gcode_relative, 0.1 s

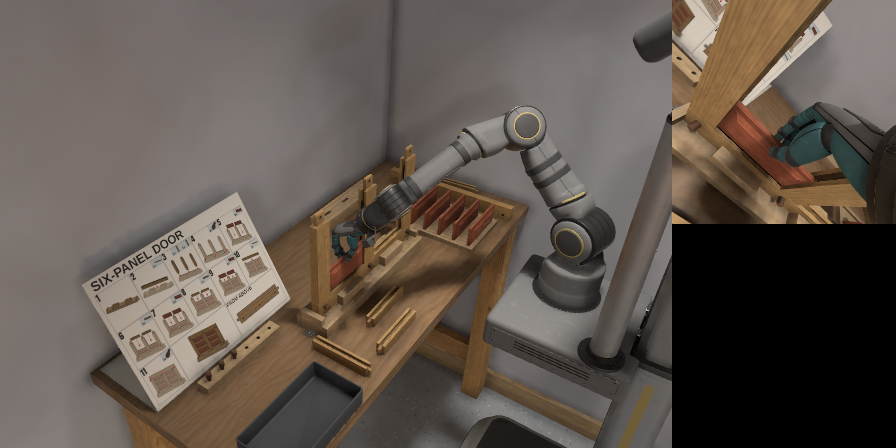R 521 231 139, 5 0 -100, 100 3 5, 4, tips 13 30 104, 18 47 105, 3 47 105. Base. Camera -109 1132 979, 49 -67 -56, -81 -59 0

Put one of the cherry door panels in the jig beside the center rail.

G91 G1 X0.0 Y0.0 Z0.0 A0.0 B0.0 C0.0 S0.0
